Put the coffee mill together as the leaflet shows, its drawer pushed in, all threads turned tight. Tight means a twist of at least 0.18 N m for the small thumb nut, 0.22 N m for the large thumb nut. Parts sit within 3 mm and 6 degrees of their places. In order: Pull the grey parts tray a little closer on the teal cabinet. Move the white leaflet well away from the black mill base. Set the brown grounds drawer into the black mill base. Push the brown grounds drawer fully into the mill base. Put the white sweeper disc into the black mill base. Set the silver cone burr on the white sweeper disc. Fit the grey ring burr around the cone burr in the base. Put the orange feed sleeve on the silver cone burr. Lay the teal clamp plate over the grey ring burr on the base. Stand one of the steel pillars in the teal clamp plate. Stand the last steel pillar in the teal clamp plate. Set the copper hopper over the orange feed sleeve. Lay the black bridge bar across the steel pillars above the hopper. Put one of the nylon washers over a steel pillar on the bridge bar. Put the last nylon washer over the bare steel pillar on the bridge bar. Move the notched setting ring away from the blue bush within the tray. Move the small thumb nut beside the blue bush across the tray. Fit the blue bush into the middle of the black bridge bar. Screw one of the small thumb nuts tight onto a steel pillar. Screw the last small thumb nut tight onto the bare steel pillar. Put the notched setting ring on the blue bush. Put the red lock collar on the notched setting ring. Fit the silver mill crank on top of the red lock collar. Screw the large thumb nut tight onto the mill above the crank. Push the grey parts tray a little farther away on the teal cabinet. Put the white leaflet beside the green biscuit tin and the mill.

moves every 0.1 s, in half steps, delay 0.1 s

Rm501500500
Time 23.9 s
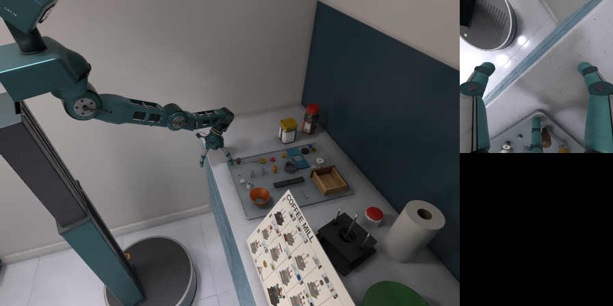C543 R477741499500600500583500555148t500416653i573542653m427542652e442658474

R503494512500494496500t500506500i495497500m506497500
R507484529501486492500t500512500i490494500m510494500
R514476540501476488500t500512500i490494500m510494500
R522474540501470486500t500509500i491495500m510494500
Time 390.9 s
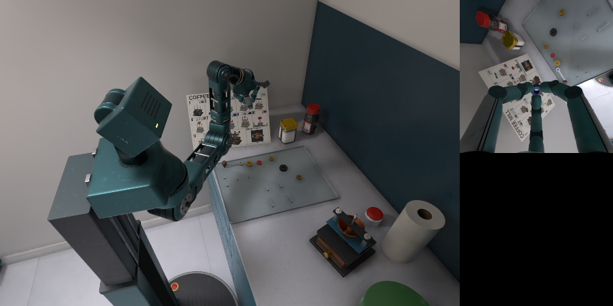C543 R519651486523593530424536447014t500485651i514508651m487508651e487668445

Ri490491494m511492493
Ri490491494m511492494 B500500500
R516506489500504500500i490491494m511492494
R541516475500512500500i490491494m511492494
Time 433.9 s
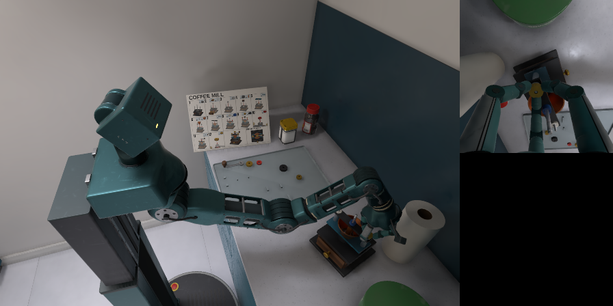C543 R609701365500600501408500540019t500482651i515509652m485509652e538679370

R500498500500574500500t500518491i478487486m523486485
R500498500498574500500i477486485m524486484
R500498500498570500500t500521489i474485482m526485482
R500498498500544500500t500524487i471483479m529483479
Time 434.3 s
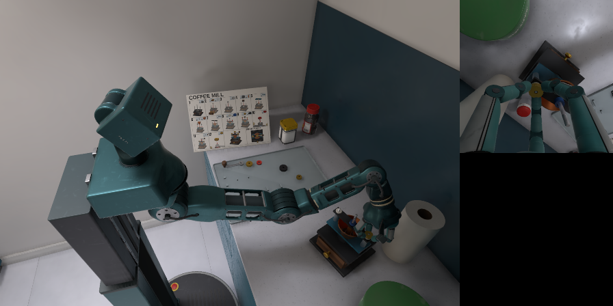C543 R609701365500600501443499582019t500481652i515509652m485508652e540672374

R498498498500516500500
Rt500521488i474485482m526485481
Rt500523487i472483480m529483479
Rt500518491i478487486m523487485
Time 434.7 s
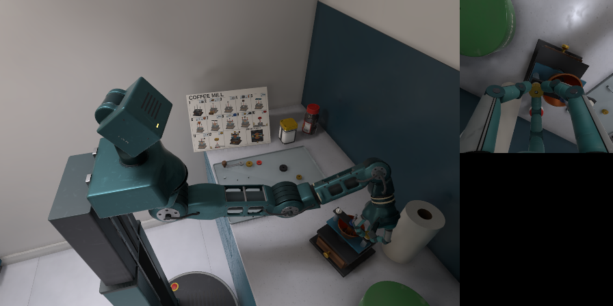C543 R609701365500600500460500592018t500482651i515509652m485509652e541667375

Rt500506497i492495496m508495496
R498498500500498500500t500499500i501500500m499500500
Rt500499500
R500498500500494500500t500498500i501501500m499501500
R500500500500468500500t500498500i502501500
R500500500500438500500t500497499i503502499m498501499
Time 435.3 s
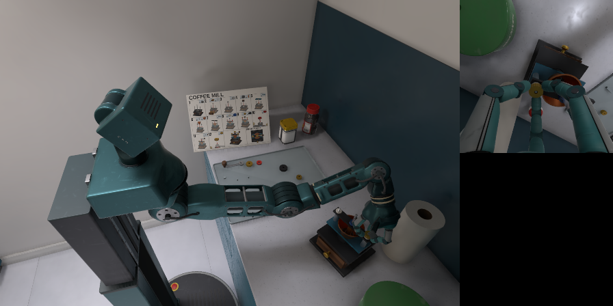C543 R609701365500600500458500591023t500479652i517510652m483510653e541667375

R500500500500426500500
R500500498500426500500t500499500i502501500m497502500
R500500498500424500500i502501501
R500500500500430500500t500499501
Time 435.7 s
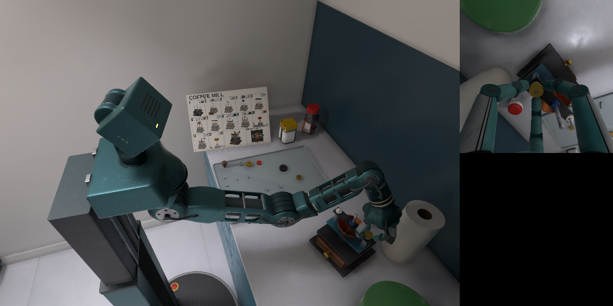C543 R609701365500600500419500559029t500477651i520511651m481511652e538677372

R500500500500456500500m498501501
Rm499501500
hold
hold
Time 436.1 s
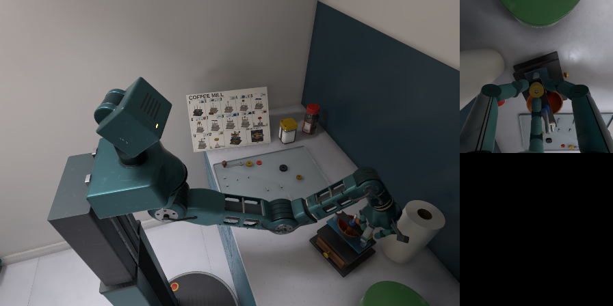C543 R609701365500600500404500528031t500476652i521512652m479512653e538680369

Rt500504500i496498500m504498500
hold
R498500498500502500500t500504500
Rt500504500i496498500m504498500
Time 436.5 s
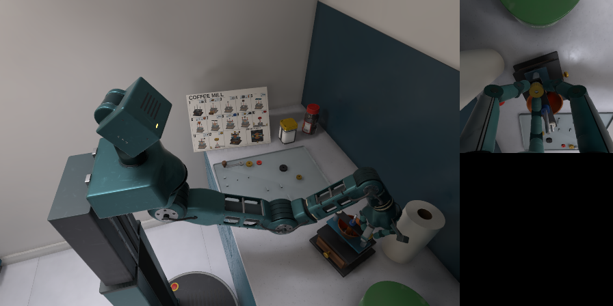C543 R609701365500600500404500529025t500479652i518510652m482511652e538680369

R500500500500502500500t500502500i496498500m504498500
Rt500499500i496498500m504498500
R500500500500502500500t500505498i494496497m507496497
R500500500500508500500t500515493i482490489m518490489
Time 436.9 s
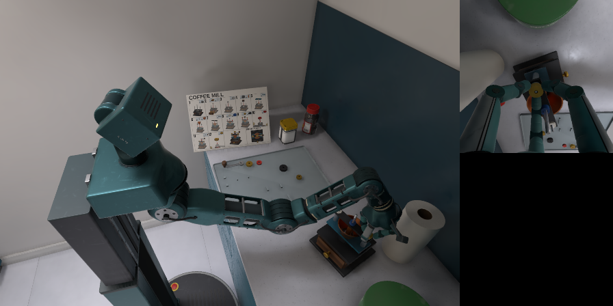C543 R609701365500600500405500530022t500479653i516509653m484510653e538680369

R500500500500532500500t500524487i472484479m528484479
R500500500500560500500t500525486i471483478m530483478
R500500502500574500500m529483478
R500498502500576500500
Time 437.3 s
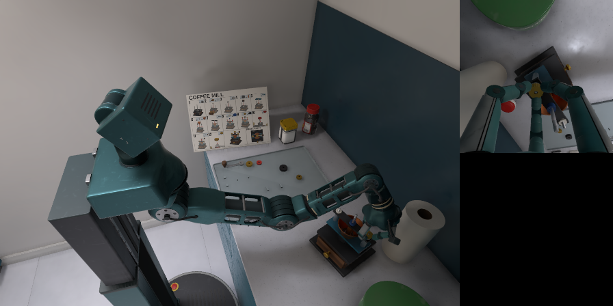C543 R609701365500600500418499558018t500482652i515509652m485509652e538678371

R500498500500574500500
R500498500500570500500
R500498500498546500500
hold
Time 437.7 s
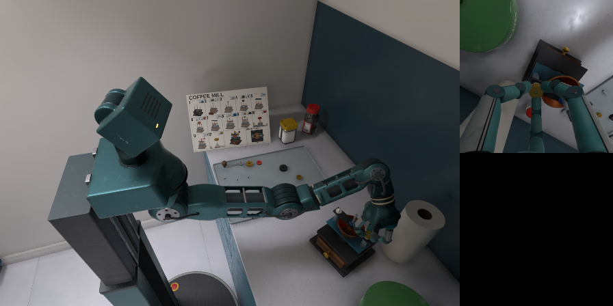C543 R609701365500600501457499590018t500482652i515509652m485509652e540669374

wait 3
Rt500518490i478487485m522487485
Rt500506497i492495496m508495496
R500498500502500500500t500499500i501500500m499500500
R500498500502494500500t500499500
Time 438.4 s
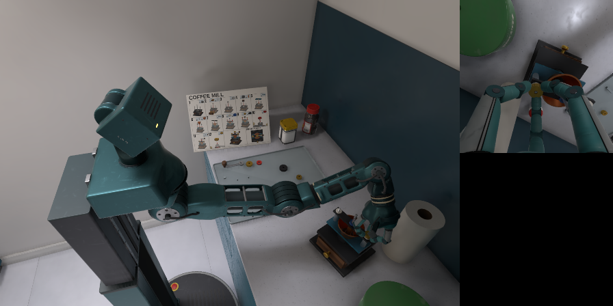C543 R609701365500600500459500591019t500481652i515509652m485509652e541667375

R500500500500468500500t500499500i501501500m499501500
R500500500500440500500t500498500i501501500m499501500
R500500500500428500500t500497500i502501500m497502500
R498500498500426500500i502501499
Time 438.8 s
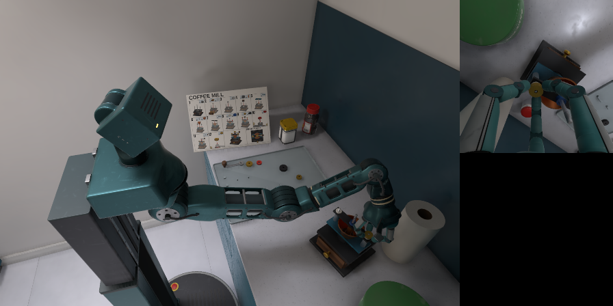C543 R609701365500600501439499579024t500479652i518510652m483510652e540672374

R498502498500424500500t500499500
R500502500500430500500i502501500m498501500
R500500500500456500500
Rt500499500i502501501
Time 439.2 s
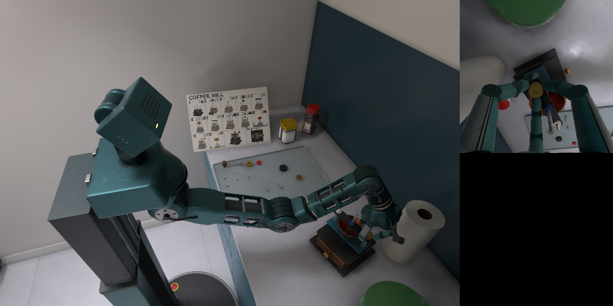C543 R609701365499600500406499535029t500476652i519511652m480511652e538679369

R500500500
hold
Rt500502500i498499500m502499500
Rt500504500i496498500m504498500
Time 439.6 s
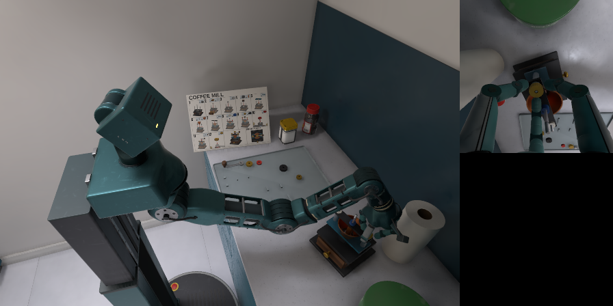C543 R609701365500600500404500528032t500476652i521512652m479512652e538680369

Rt500504500
R500500500500502500500t500504500i496498500m504498500
Rt500504500i496498500m504498500
R500500500500502500500t500504500i496497500m504497500
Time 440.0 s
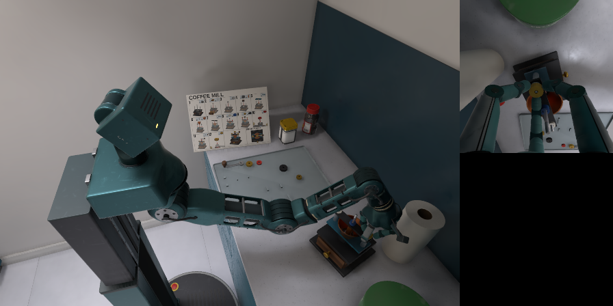C543 R609701365499600500404500529024t500480652i517510652m483510652e538680369

Rt500504498i493496497m507496497
R498502500500502500500t500514493i481489489m518489489
R500502500500508500500t500522487i472484479m528484479
R500500500500532500500t500524486i470483477m530483477
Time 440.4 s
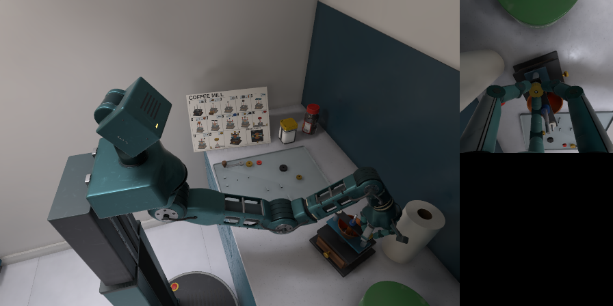C543 R609701365500600500405500530020t500481652i516509653m484509653e538680369

R500498500500560500500i471483478m529483478
R500498500500572500500
R500498500500574500500
R500498502500576500500
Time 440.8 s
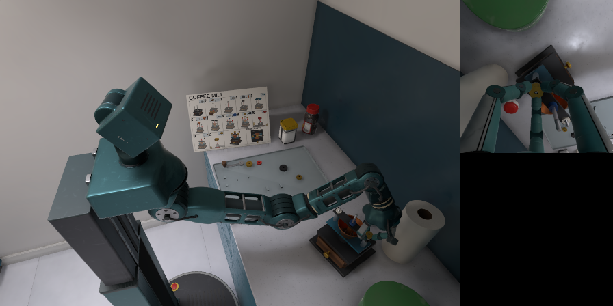C543 R609701365499600501422499563018t500482651i515509652m485509652e539676372

R500498500498572500500
R500498500498546500500
hold
Ri472484480m528483479
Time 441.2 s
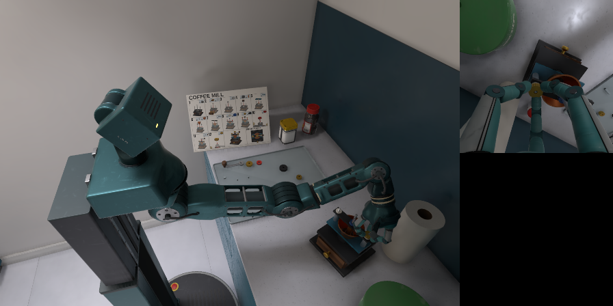C543 R609701365500600500459500591018t500481652i515508651m485509652e541667375

hold
Rt500518491i478487486m522487486
Rt500506497i492495496m508495496
Rt500499500i501500500m499500500
Rt500499500
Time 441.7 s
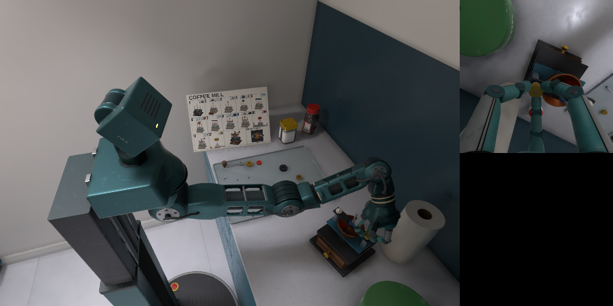C543 R609701365500600500460500592020t500481652i515509652m484509652e541666375

R500500500500494500500t500498500i501501500m499501500
R500500500500466500500t500498500i501501500m499501500
R500500500500438500500t500497499i502501499m498501499
R498502500500426500500t500498500i502501499
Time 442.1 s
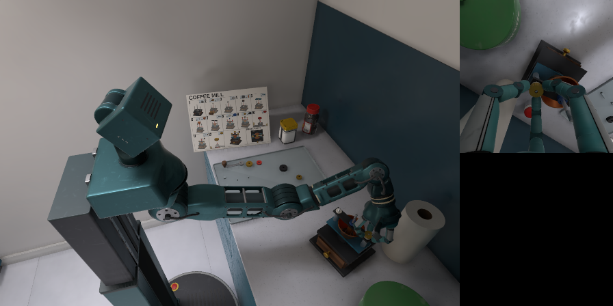C543 R609701365500600500445500583025t500478652i518510652m482510652e540669374

R498502500502426500500t500499500
R500500498502424500500i502501500m498501500
R500500498500430500500t500499501i502501501m498501501
R500500498500456500500m498501501
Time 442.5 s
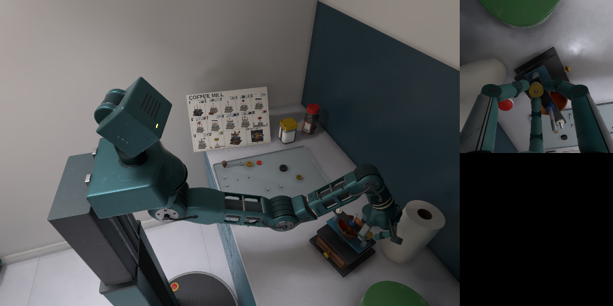C543 R609701365499600500409499540029t500477652i520511652m480511652e538678370

hold
hold
hold
Rt500506500i496498500m504498500
R500500500500502500500
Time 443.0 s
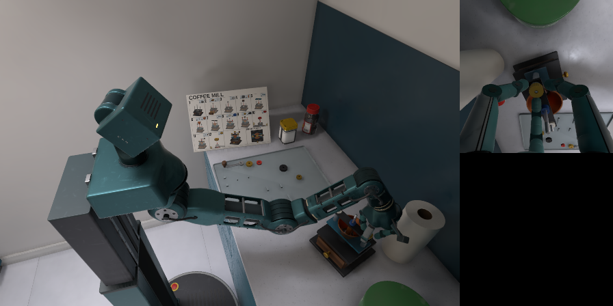C543 R609701365499600500404499528032t500476653i521512652m479512652e538680368

Rt500506500i496498500m504497500
R500500502500502500500t500506500i496497500m504497500
Rt500500499i496497500m504497500
R498500500500502500500t500506497i494497497m506497497
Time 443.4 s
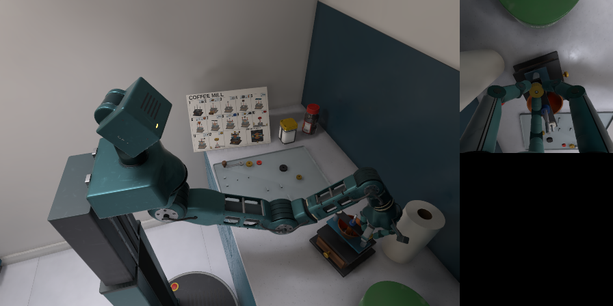C543 R609701365500600500404500530022t500481653i517510653m483510653e538680369

Rt500515492i482490489m517490489
R500502500500506500500t500525487i473484481m527484481
R500500500500532500500t500527485i471483478m529483478
R498498500500560500500
